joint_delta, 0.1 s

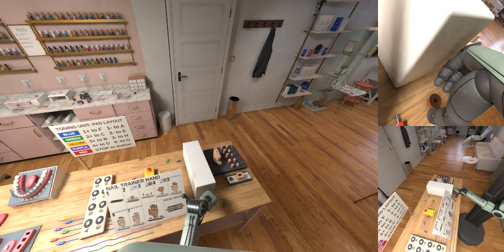R joints 100 -7 100 -21 -62 36, -46 -429 885, 1 0 -100, -67 -74 0, 43, tips 19 25 149, 31 87 150, 8 87 150, -14 48 80. Torso joints 828. Base. Head -86 40. Camera 36 -85 1817, 5 -76 -64, -100 -7 0

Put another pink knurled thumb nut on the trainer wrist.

R500501480496518507500t500500500i500500500r500500500 B500500500 E500500
